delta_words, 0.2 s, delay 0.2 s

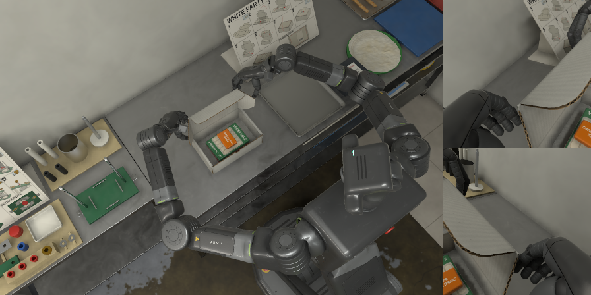R 24 1255 774, -19 92 -34, -90 -3 44, 52, tips 15 13 125, 21 80 126, 4 80 125, -13 80 122, -28 82 109. L -192 1256 633, 39 92 6, 7 3 -100, 51, tips 15 -14 124, 21 -80 125, 4 -80 125, -12 -81 122, -28 -83 110. Base. Camera 2261, -5 91 40, 100 5 0

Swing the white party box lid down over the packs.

R left 19 down 3 near 34 tipaway 0 open 1t500500500i500500500r500500500l500500500 L right 40 down 4 away 5 tipaway 0 open 1t500500500i500500500m500500500r500500500l500499500 B500500500
